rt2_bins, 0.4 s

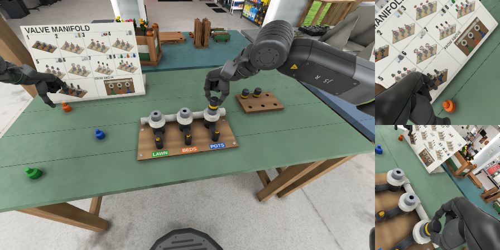R 518 -141 133, 0 0 -100, 84 55 0, 10, tips 12 29 124, 21 63 126, 6 44 65, -10 40 58, -21 39 53. L 664 456 64, 0 0 -100, -98 20 0, 45, tips 16 -6 125, 15 -88 125, 7 -43 74, -10 -40 66, -21 -40 59. Base. Head -6 41. Camera 140 -8 443, 66 -7 -75, -10 -100 1

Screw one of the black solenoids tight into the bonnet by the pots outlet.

0 128 129 128 128 127 42 255 128 128 128 127 130 129 128 129 127 128 128 128 128 128 128 128 128 128 128 128 128 137 128 128 128 128 128 128 128 128 128 128 128 128 128 128 128 128 128 128 128 128
